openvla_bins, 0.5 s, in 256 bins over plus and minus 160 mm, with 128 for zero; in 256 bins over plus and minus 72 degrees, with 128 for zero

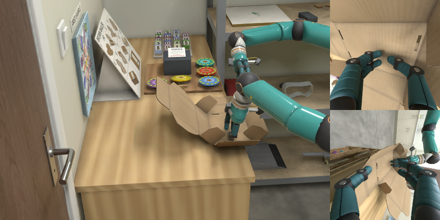R 295 -91 1639, 1 82 -57, 2 -57 -82, 59, tips 0 -39 145, 12 37 146, -12 38 147. L 221 69 1469, -11 62 78, -5 78 -62, 11, tips 0 14 144, 12 -15 146, -12 -15 146. Base. Camera 801, -4 -88 -48

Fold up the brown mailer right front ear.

133 144 107 128 130 125 120 128 128 128 128 128 128 128 128 128 128 128 128 128 128 128 80 128 128 128 128 128 128 128 128 128 128 128 128
